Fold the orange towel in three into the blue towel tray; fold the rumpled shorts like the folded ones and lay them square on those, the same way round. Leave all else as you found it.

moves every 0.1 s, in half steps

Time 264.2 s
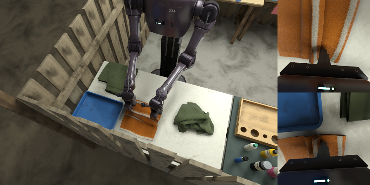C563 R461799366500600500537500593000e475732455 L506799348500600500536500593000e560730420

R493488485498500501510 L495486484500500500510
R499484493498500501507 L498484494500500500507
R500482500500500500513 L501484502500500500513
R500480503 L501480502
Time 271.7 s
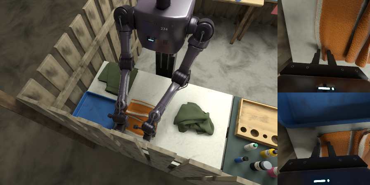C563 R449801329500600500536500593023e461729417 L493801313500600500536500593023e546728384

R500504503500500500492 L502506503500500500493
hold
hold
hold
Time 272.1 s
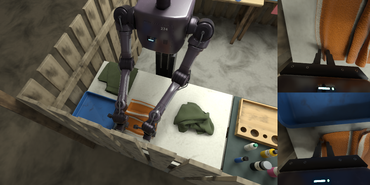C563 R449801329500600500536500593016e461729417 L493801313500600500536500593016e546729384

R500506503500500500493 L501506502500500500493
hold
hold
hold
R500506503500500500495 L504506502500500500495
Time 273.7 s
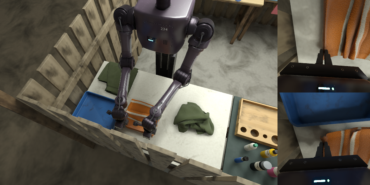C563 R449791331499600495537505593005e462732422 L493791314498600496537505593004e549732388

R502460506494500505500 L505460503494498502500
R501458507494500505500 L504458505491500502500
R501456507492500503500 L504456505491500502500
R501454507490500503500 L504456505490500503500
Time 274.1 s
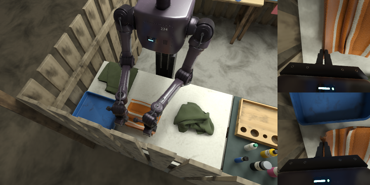C563 R450782331496599489536511592005e461734427 L494782315496599490536511593004e552734390

R501454507488500504500 L504454505488500504500
R501452507487500506500 L505452506487500506500
R501450507485500507500 L505450506484500505500
R502448509485500507500 L505448506484498505500
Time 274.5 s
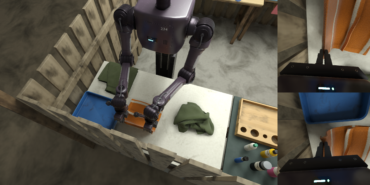C563 R450771333492597479536522591005e460736432 L494771316492597479536522591004e557736393

R502448509483500508500 L505448506482498506500
R502448509483500508500 L505446506482500506500
R502446509482500509500 L505446506482500506500
R502446509481500508500 L505446506481500508500
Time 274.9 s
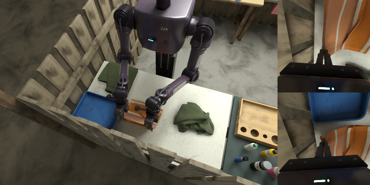C563 R451759334487593466534536587005e456738438 L495759317487593467534536587004e563737394

R501446507481500508500 L505446506479500506500
R502446506481500508500 L504446505479500506500
R501446504481500508500 L502446503481500508500
R500446503483502508500 L504448502482500506500
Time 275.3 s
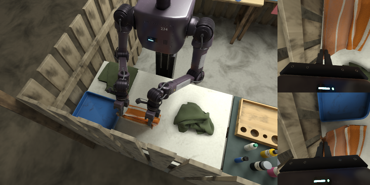C563 R451748335482587454532550581005e451738442 L495748318482587454532549581004e571737393

R500448503483502508500 L503450500482500506500
R498450501483500508500 L500450497483500508500
R497452500485500507500 L502452499485500507500
R497452500487500506500 L502452499485498504500
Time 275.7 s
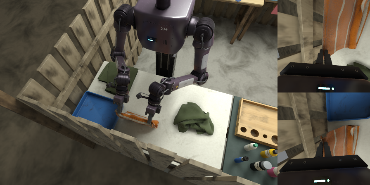C563 R451737335478580444529560575005e444736443 L495737318478580445529560575004e576736389

R498452497487500506500e483494498 L500452497485498504500
R498452497487500506500e482492496 L502452496487500506500
R497452500487500506500e475490494 L500452497487500506500
R497454500487500506500e472488494 L500454497485500504500e518482465
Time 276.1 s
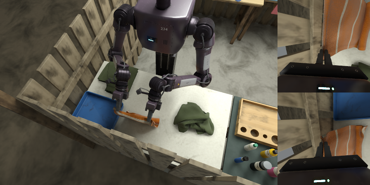C563 R451727335476574437526568569005e440734442 L495727317475573437527568568004e579733384

R497452500487502506500e471486492 L500454497485500504500
R499454498487502506500 L503454498487500506500
R499454498487500506500 L502454499487498506500
R499454498487500506500 L502454499488498504500
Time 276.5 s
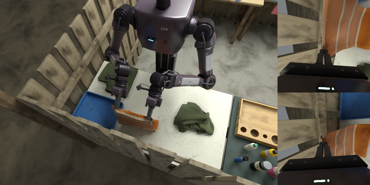C563 R451717334473566430524575562005e434732440 L495717317473566430524575562004e583729378

R497454500487500506500 L500454497488500504500
R497456500488500504500 L500456497488500504500
R497456500488500504500 L502458499488500504500
R499456498488502504500 L503456498488500504500
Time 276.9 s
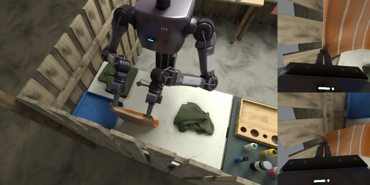C563 R450708334471559425522581555005e430729438 L494708316470559425522580555004e584726373

R500458500488502504500 L502458499488498504500
R498458501489500506500 L502458499488498504500
R497458500489500506500 L502458499488500504500
R498458501488500504500 L502458499488500504500
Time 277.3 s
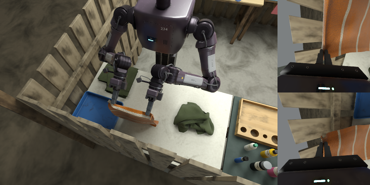C563 R450699333469552420519585548004e426725436 L494699316468552421519585549004e585722369

R498460501488500504500 L502458499488500504500
R498464501491502505500 L502462499490500503500
R498476501 L503476500
L503492500
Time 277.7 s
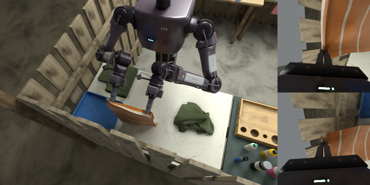C563 R450692333468547418517588544004e423722433 L494692316467548418518588544004e585719366

R498498501
hold
hold
R498498501 L500498500
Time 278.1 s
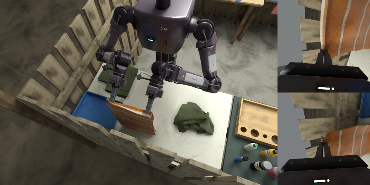C563 R450692333468547418517588544004e423722433 L494692316467547418517588544004e585719366

R498490501e500490503 L503488500e505480491
R500474503e498474504 L503472500e507464492
R500458503e498460501 L503458500e502456496
R500448503e502456496 L501448502e496456498
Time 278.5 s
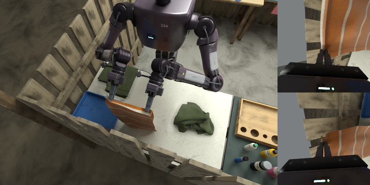C563 R450685333468547418517588544004e423717433 L494685316467547418517588544004e585713365

R500446503e502456493 L503446500e493456498
R498452501e500456497 L502452499e499456498
R498458501e498456501 L503456500e502456499
R500458503e495456504 L503458500e504454499
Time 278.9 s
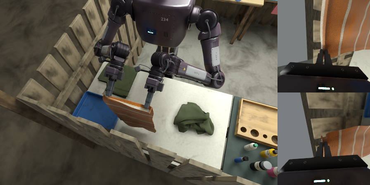C563 R450675333468547418517588544004e424708432 L494674316467547418517588544004e584704365

R500462503e494454505 L503462500e507454499
R498472501e489456511 L501474502e514456499
L501490502e512476499
R500500503 Le504494499
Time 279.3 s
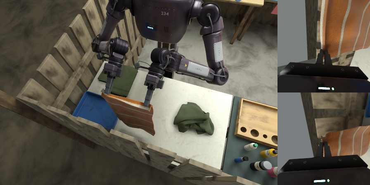C563 R450670333468547418517588544004e423699433 L494670316467547418517588544004e586695365

hold
hold
hold
hold
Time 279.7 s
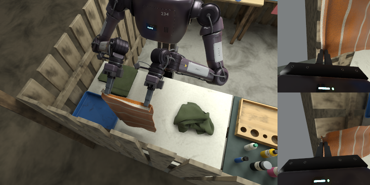C563 R450670333468547418517588544004e423700433 L494670316467547418518588544004e586696365

hold
hold
hold
hold
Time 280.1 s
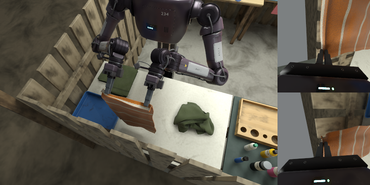C563 R450670333468547418517588544004e423700433 L494670316467547418518588544004e586696365

hold
hold
hold
hold
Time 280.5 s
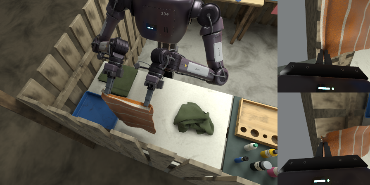C563 R450670333468547418517588544004e423700433 L494670316467547418518588544004e586696365

hold
hold
hold
hold
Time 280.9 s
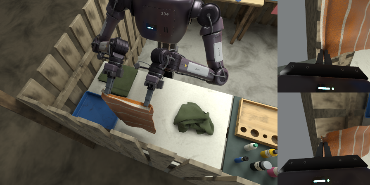C563 R450670333468547418517588544004e423700433 L494670316467547418518588544004e586696365

hold
hold
hold
hold
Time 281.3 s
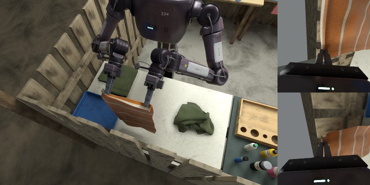C563 R450670333468547418517588544004e423700433 L494670316467547418518588544004e586696365

hold
hold
Re507508502
Re514514502
